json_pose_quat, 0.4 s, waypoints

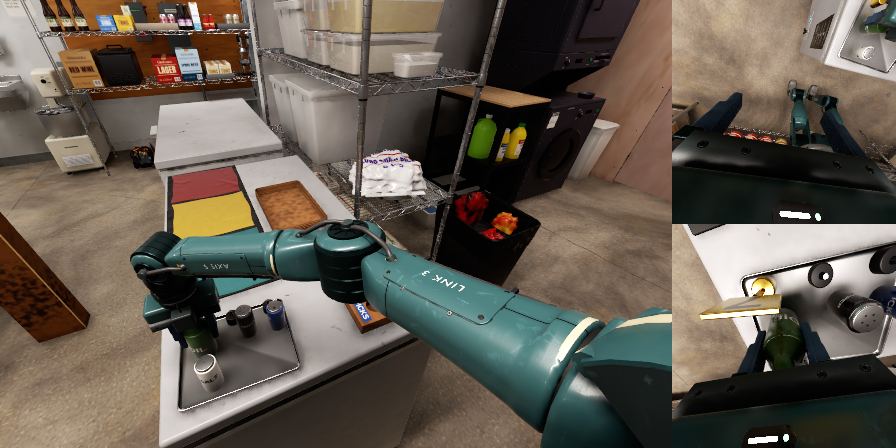R 523 74 900, 1 -1 -100, -1 -100 1, 45. L 333 311 1184, 0 -1 -100, 1 -100 1, 110. Base. Head -24 36. Camera 110 -36 1406, 74 -33 -58, -41 -91 0
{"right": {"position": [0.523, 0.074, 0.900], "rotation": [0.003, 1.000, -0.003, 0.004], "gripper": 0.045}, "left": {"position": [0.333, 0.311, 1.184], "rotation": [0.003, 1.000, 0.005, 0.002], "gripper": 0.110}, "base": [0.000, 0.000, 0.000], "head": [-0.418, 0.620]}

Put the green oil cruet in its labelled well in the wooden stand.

{"right": {"position": [0.523, 0.075, 0.936], "gripper": 0.038}}
